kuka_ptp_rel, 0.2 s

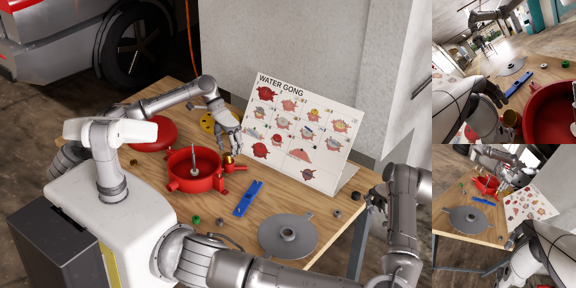R joints 47 79 -33 99 112 -73 -39, 613 -400 174, 0 1 -100, 39 92 0, 24, tips 15 23 122, 17 78 124, 7 47 80, -11 44 72. L joints 55 46 -36 82 107 -85 -53, 660 192 85, -12 -13 -98, 7 99 -14, 48, tips 13 -19 134, 26 -82 135, 7 -82 135, -11 -44 71. Torso joints 675. Base. Camera -431 -789 1273, 57 54 -62, 67 -74 -3

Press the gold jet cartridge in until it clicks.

L: PTP_REL {A1 -0.40, A2 0.01, A3 0.14, A4 0.27, A5 -0.16, A6 0.45, A7 -0.40}
L: GRIP(47.8)
